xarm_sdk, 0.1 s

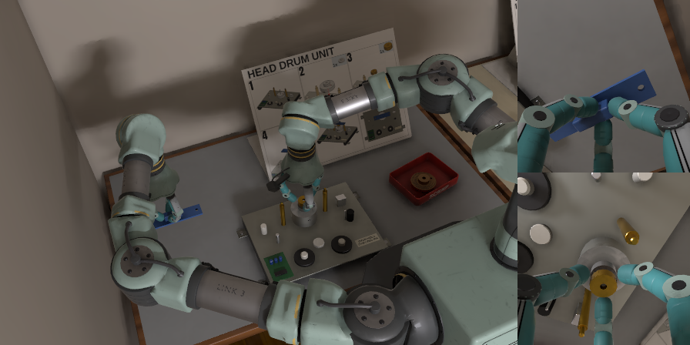R 485 128 99, 0 0 -100, 99 -15 0, 31, tips 0 -24 146, 20 12 146, -20 12 146. L 540 433 148, 0 0 -100, 5 100 0, 12, tips 0 14 145, 12 -8 145, -12 -8 146. Base. Camera -284 462 1066, 66 -20 -72, -38 -92 -9
right.set_servo_cartesian([485.0, 127.8, 98.8, 179.8, -0.2, 81.5])
right.set_gripper_position(187)
right.move_thumb(0.0, -23.7, 146.3)
right.move_index(20.4, 11.9, 146.4)
right.move_middle(-20.4, 11.6, 146.4)
left.set_servo_cartesian([540.1, 433.3, 148.1, -180.0, 0.1, 177.4])
left.set_gripper_position(72)
left.move_thumb(0.0, 13.6, 145.5)
left.move_index(12.2, -7.5, 145.5)
left.move_middle(-12.1, -7.5, 145.5)
base.move(0.0, 0.0, 0.0)

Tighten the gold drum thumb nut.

right.set_servo_cartesian([485.0, 127.8, 93.8, 179.9, -0.2, 117.2])
right.set_gripper_position(189)
right.move_index(19.9, 11.1, 146.4)
right.move_middle(-20.1, 11.0, 146.4)
left.set_servo_cartesian([540.2, 433.4, 148.1, -180.0, 0.1, 177.4])
left.set_gripper_position(1)
left.move_thumb(0.0, 5.9, 141.8)
left.move_index(-5.2, -1.4, 136.0)
left.move_middle(4.8, -1.1, 136.4)
base.move(0.1, 0.1, 0.0)
